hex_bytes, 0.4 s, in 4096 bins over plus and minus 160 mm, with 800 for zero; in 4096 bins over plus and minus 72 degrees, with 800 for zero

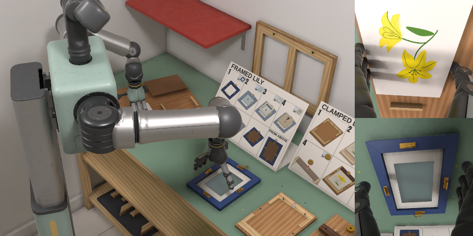R 132 1362 1432, 0 100 0, -68 1 74, 126, tips 0 -82 141, 23 79 143, 0 79 143, -23 80 143. L -192 1419 1900, 0 100 -2, -37 2 93, 126, tips 0 67 145, 23 -81 144, 0 -81 144, -23 -81 144. Base. Camera 1443, 0 61 80, 100 1 0

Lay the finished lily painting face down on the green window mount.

8008008008008008000008008008008008008008008008008008008008008008008008008001B28007F97F980083880C80084D80A80085180C800800800
